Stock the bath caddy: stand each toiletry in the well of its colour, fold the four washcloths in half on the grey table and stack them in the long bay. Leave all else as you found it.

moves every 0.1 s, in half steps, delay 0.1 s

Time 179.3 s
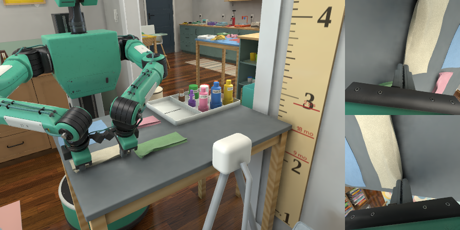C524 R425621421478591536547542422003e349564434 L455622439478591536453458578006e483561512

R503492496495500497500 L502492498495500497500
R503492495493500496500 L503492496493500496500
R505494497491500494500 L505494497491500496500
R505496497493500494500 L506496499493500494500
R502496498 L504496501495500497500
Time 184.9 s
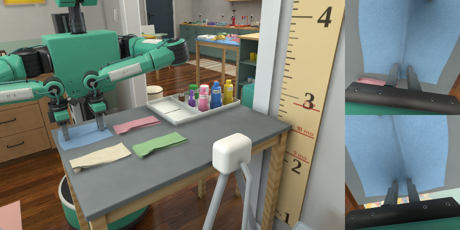C524 R390623475500600500551500414020e305563439 L420623493500600500448500586020e506549526

hold
R499500504500500500494 L501502504500500500495
hold
hold
hold
R500500502500500502493 L500502502500500500492
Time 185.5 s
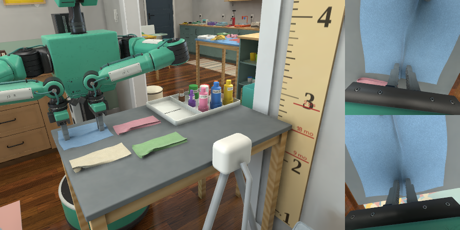C524 R390623475501600500551499414015e305563439 L420623493500600500449500586016e506549526

R500500502500500502493 L500502502500500500492
R502500502500500500495 L501502504500500500495
hold
L499502504
Le500494500
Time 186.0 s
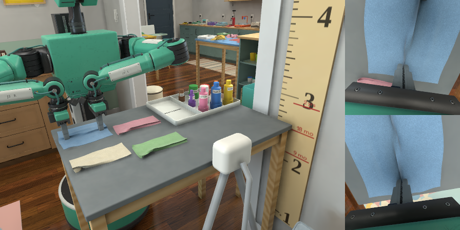C524 R390623475500600500551500414002e305563439 L421623493500600500449500586002e506549526

hold
hold
hold
hold
R500494502 L499496504
R500488502 L499490504
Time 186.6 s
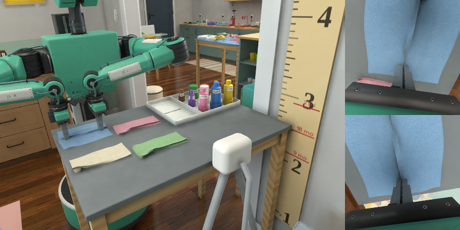C524 R390623475500600500551500414002e305564439 L421623493500600500448500586002e505548526

R500484502 L500484502
R502480502 L502480502
R501476504 L501476504
R499472506e502478498 L498472508
R496468507e500480500 L496468507
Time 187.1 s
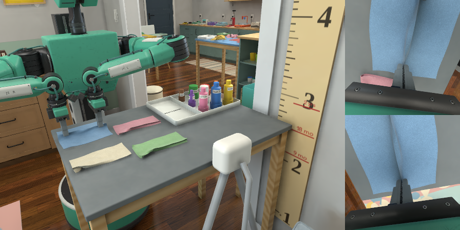C524 R390618475500600500551500414002e305562439 L420619494500600500448500586002e506546526

R496464509e502486500 L496464507
R496464509e500486500 L496464509
R496466507e500486500 L496466509
R496464507e500480498 L496462507
R496464509 L496464509
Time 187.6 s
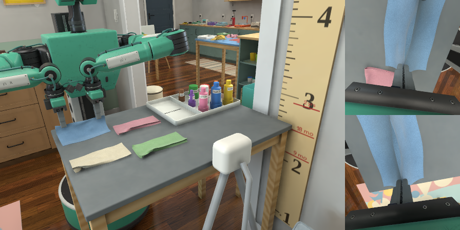C524 R389609477500600500551500414002e305557439 L419610495500600500448500586002e506540527

R498462508 L496462509
R498464508 L496464509
R496464509 L498466510
R496466509 L496466507
R498470508 L496470507
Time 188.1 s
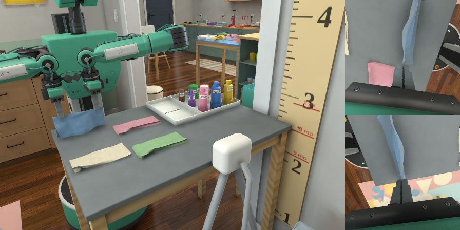C524 R388600479500600500551500414002e305552439 L418600497500600500449500586002e506536528

R499476506 L499476506
R499486504 L499486504
L499496504
hold
hold
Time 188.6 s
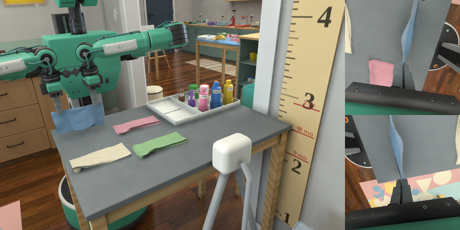C524 R388596479500600500551500414002e305550439 L418596498500600500449500586002e505533528

hold
hold
hold
hold
hold
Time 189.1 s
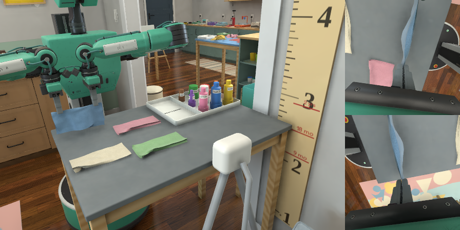C524 R388596479500600500551500414002e305550439 L418597498500600500449500586002e505533528

hold
hold
hold
hold
hold
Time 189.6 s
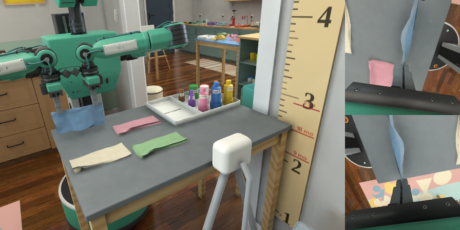C524 R388596479500600500551500414002e305550439 L418597498500600500449500586002e505533528

hold
hold
hold
hold
hold
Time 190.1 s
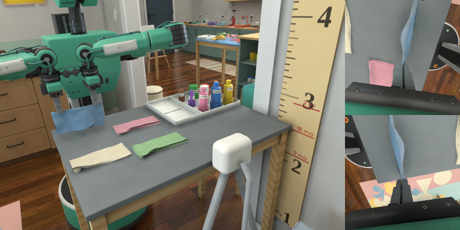C524 R388596479500600500551500414002e305550439 L418597498500600500449500586002e505533528

hold
R502506498502500502500 L502506498502500500500
R505514495504500503500 L505514495504500503500
R506520493504500503500 L508518491504500503500
R506520493504500503500 L508518491504500503500
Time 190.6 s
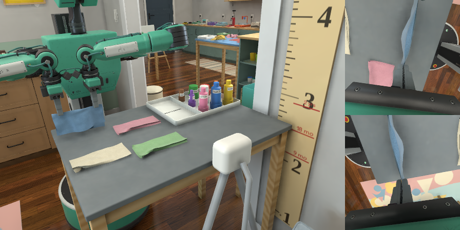C524 R389599478499600502551502414002e305552439 L419599496499600502449498586002e506536528

R508518489505500503500 L508520489505500503500
R511518486507500504500 L511520488505500503500
R514516482509500504500 L514516482507500506500
R514514480509500506500 L515514478509500506500
R515512478509500506500 L517512477511500506500
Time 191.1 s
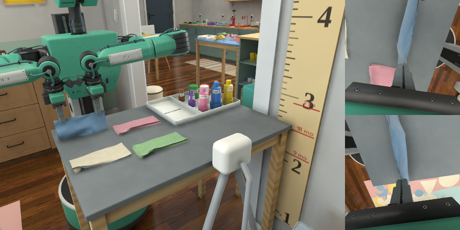C524 R391603473495599509551511415002e307555438 L421604492495599509449490585002e507542528

R515514477509500506500 L517512477509500506500e506518501
R515512477509500506500 L517514477509500506500e500514498
R517512477509500506500 L515514477509500506500e502522498
R517512477511500506500 L515512477511500506500e499528496
R515514477511500506500 L517512477511500506500e497522495
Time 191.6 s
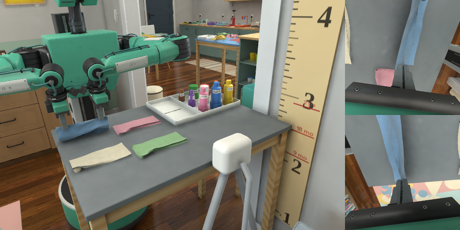C524 R395607467490598518550521416002e310557437 L425608485489598518450479584002e508546528

R515514478509500506500 L517514479509500506500
R514514480509500506500 L514516480509500506500
R512516482509500506500 L512518482509500506500
R512518482509500506500 L511518484509500506500
R511518484509500506500 L511518484509500506500
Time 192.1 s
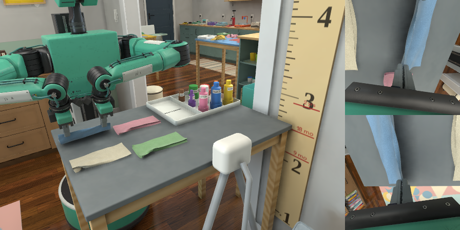C524 R399612461484595527549532419002e315560436 L429612479484595527451469581002e507552527

R511518486509500506500 L511518484509500506500
R509520486507500506500 L511520486509500506500
R511520484507500506500 L511520486509500504500
R511518484509500506500 L511518484509500504500
R509518486509500506500e523506497 L511518486507500506500
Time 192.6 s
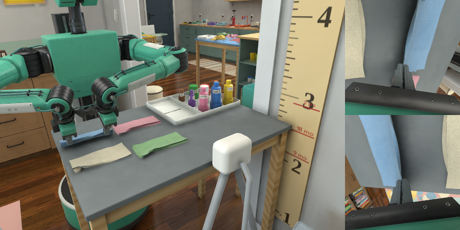C524 R402618455478591536547542422002e321564435 L432618474479591536453458578002e504559525

R509516487507500504500 L511516488507500506500
R508512489505500503500 L508512491505500503500
L505508495
R502500500
L502498502500500500500
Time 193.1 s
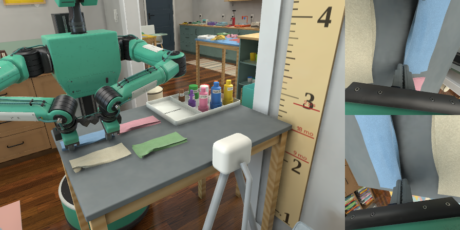C524 R404621453476588540546547424002e324565434 L434622471476589540455453576002e503562524

hold
R500498502500500500511 L500498502500500500511
L500496502
R502494500496500499520 L502494500496500499518
R505492497495500497500 L504492499495500497500
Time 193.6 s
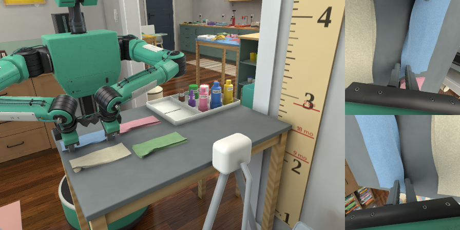C524 R404621453476588540546547424021e324565435 L434621471476589540455454576022e503562524

R505494495493500494500 L505494495493500494500
R503496495491500494500 L503494495491500494500
R503494496491500496500 L503496496493500496500
hold
L502498502498500500500
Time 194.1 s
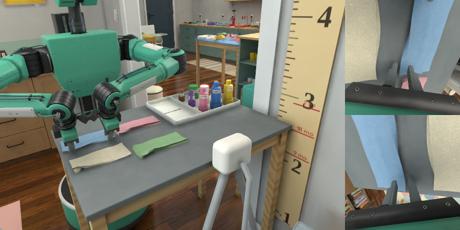C524 R405619451480592534547539421024e323563435 L435620469480592534453460579024e503560524

hold
hold
R502494500496500497500 L502494500496500497500
R502490500495500497500 L502490500493500496500e502482500
R502486500493500494500 L502486498491500496500e502480500
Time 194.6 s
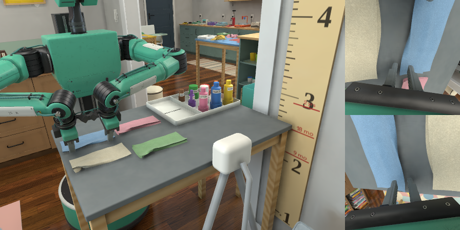C524 R405619451481593532548537421024e323563435 L435620469481593532452463580024e504559524

R502486498491500494500 L502486498491500494500
R503486496489500494500 L502484498491500494500
R502486498489500494500 L502486498491500494500
R502486500491500496500 L502486500491500494500
R502488502491500496500 L502488502489500494500
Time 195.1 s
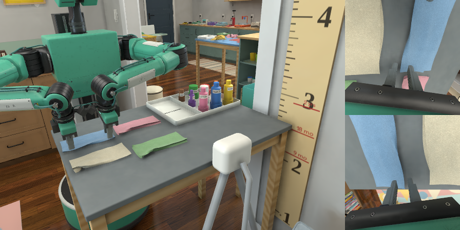C524 R405615450486596523549527417024e320561435 L436616468486596524451473583024e505553525

R498492510489500494500 L496492509489500496500
R492494517487500491500 L492496517489500494500
R487498522487500491500 L489498522489500494500
R487498522489500494500 L487498522487500493500
R489500522489500494500 L487500524487500493500
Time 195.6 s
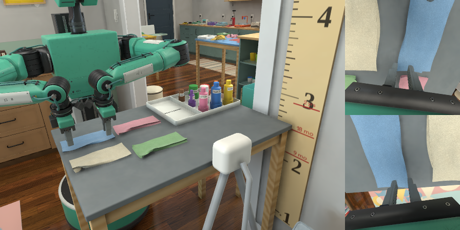C524 R404615453492599514551516415024e316560436 L434615471491599514449483585024e507551526

R489500524487500493500 L487500524487500493500
R487500524487500493500 L489500524489500494500
R487500524489500494500e483494505 L489502522489500494500e500484502
R490508520491500494500 L490508520489500494500
R492514517491500494500 L491514516491500494500
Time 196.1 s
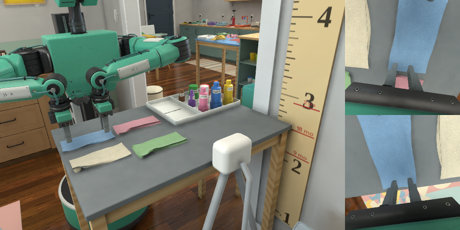C524 R400616459499600502551503414024e310559437 L430616477498600502449498586024e508547528

R494520511 L496520511
R497522505 L499522506
R502520502 L500518502
R502514502 L500514502
R500510502 L500512502
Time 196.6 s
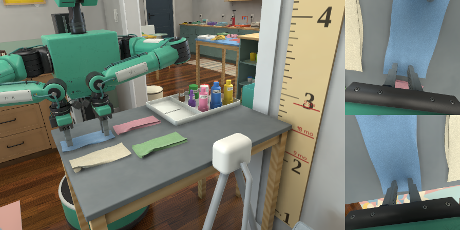C524 R399621460500600500551500414024e309562437 L429622478500600500448500586024e507549527

R500508502 L500510502
hold
L501500504
hold
hold
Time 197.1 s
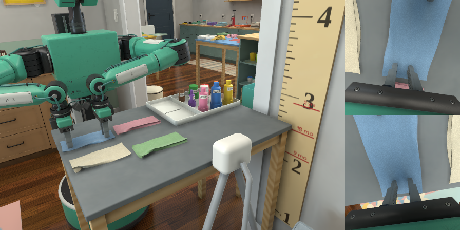C524 R399622460500600500551500414024e309562438 L429623478500600500449500586024e507550527

hold
R502498498 L502498498
R505498495 L505498495
R506500493 L506500493
R506500493 L506500493
R505498495 L506498493
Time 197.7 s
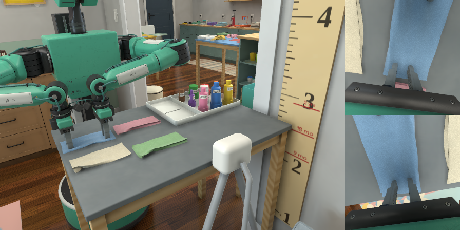C524 R400623459500600500551500414024e310562437 L430623477500600500449500586024e507550527

R506498493 L507498493
R506498493 L507498493
R506498493 L506498493
R506498493 L506500493
R507500493 L506500493
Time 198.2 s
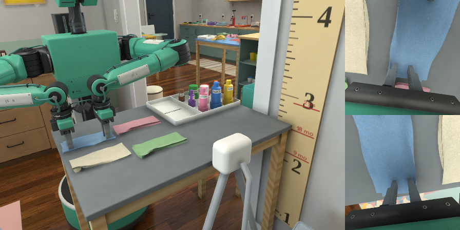C524 R402622456500600500551500414024e311563437 L432623475500600500449500586024e507550527

R507500493 L506498493
R505498495 L505498495
hold
L502498500
hold
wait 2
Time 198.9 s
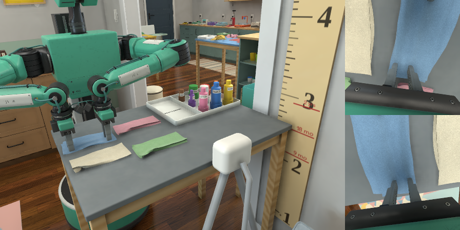C524 R403622455500600500551500414024e312563437 L433623473500600500449500586024e507551527

R499500506500502500500 L500500502500504500500
R498500508500504500500
R498498508500504500500 L500498502498504500500
R496498507500504502500 L502498502498504500500
R496498507500504502500 L501500504500504500500
R499498506500504500500 L499500504500504500500
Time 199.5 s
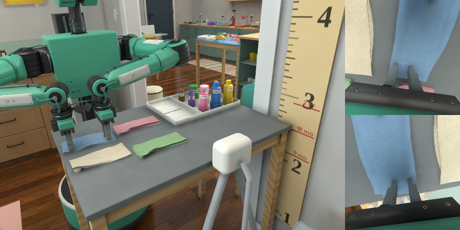C524 R402622456500600500549500413024e311563437 L433623473500600500451500587024e507551527

R499500506500506500500 L500498502500504500500
R498500508 L500498502500504500500
R498498508500504500500 L500498502500504500500
R498498508500504500500 L502500502500504500500
R496498507500504500500 L502498502500504500500
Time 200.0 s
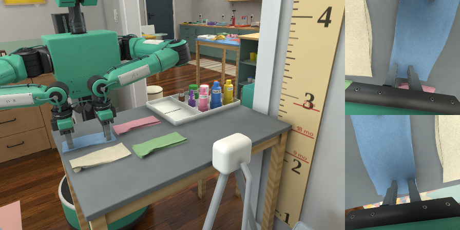C524 R402622457500600500545500411024e311563437 L433623473500600500455500589024e507551527

R496498507500504500500 L501498504500504500500
R499498506500504500500 L500500502500504500500
R499500506500504500500 L500500502500504500500
R499500506500504500500 L500498502500504500500
R499498506
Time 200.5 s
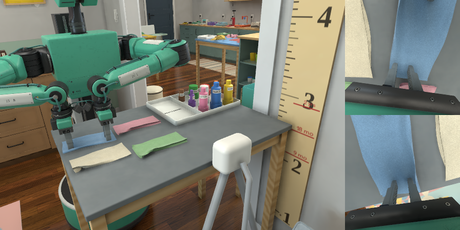C524 R401623458500600500542500409024e311563437 L433623473500600501458500591024e507551527

hold
hold
hold
R500492502 L502492502
R500484502 L502484502
R500478500 L502480502e502484502
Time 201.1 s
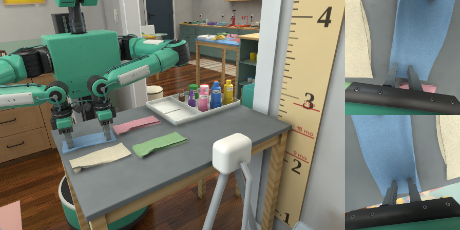C524 R401622459500600501541500409024e310563437 L433623473500600501459499591024e507551527

R502478498500500500503e502486498 L502480502500500500503
R504480491502498502500 L503482496502498502500
R506484483504494503500 L506484491504496503500
R506490479505494503500 L511488488505494503500
R506490479505494503503 L509488487505494503503
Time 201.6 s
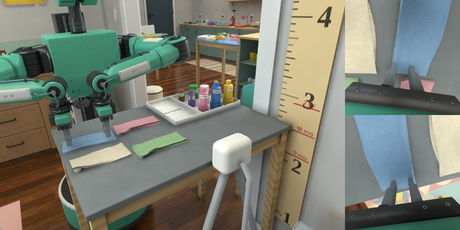C524 R401617456499600503543503410027e311560437 L434618471499600502457497590027e507547527

R506492481506494501500 L508492489505494503500
R505494487504496501500 L506494493
R504496493 L505496497502498500500
hold
hold
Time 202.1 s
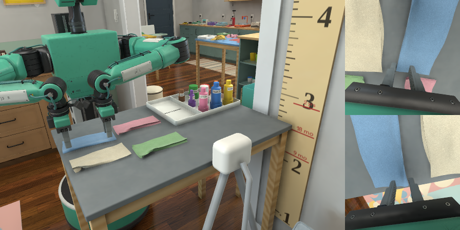C524 R403616451497600506546507412030e312560437 L436617469497600506454493588030e507548527

hold
R500498502 L498498502
R496498501 L496498499 B500502500
R492498500 L494498499 B501504500
R490498500 L492498500 B501505499
R488498498 L488500498 B502507500
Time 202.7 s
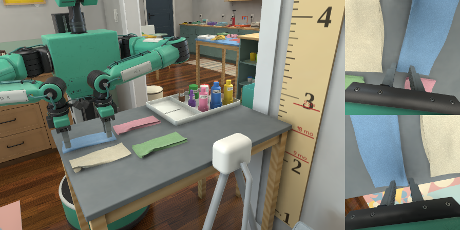C524 R402616451497600506546507412030e312560437 L435616469497600506454493588030e507548526

R483498494 L483500494 B502509500
R483498494 L481498494 B502510500
R479498494 L478498496 B502511500
R475498493 L477498493 B503513500
R473498492 L475498491 B503514500
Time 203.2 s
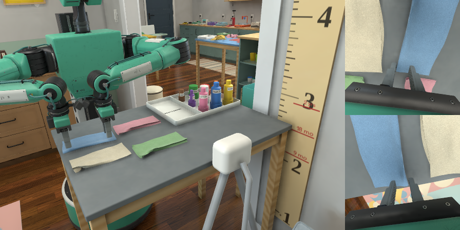C524 R402616451497600506546507412030e311560441 L435617469497600506454493589030e507549525

R475498493 L473498491 B503514500
R471498492 L471498492 B503515500
R469498490 L469498492 B504516500
R471498490 L471498490 B504516500
R471498490 L471498490 B503516500
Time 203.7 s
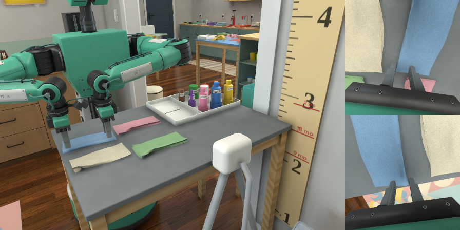C524 R402616451497600506546507411030e311559447 L435617469497600506454493588030e509549524

R469498490 L469498490e473500484 B503516500
R469496492 L469498492e471498484 B504516500
R473496492 L473498491e474500487 B504515500
R475498491e480494510 L475500491e476502487 B503514500
R475498491 L475496493 B502513500
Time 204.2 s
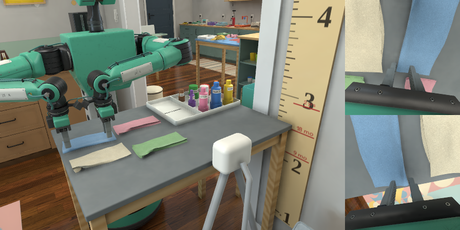C524 R402616451497600506546507411030e311559454 L435617468497600506454493589030e510549523

R477498493 L475496495 B502513500
R480498496 L478498496 B502511500
R485498495 L485500495 B502509500
R485498495 L487500495 B502508500
R488498498 L488498498 B502507499
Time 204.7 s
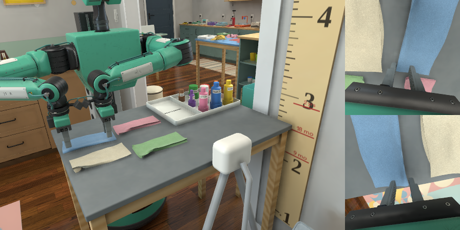C524 R402616451497600506546507412030e312558459 L435617469497600506454493588030e510550522

R492498500 L494496499 B501504500
R496498501 L496498501 B501502500
L498498502
hold
hold
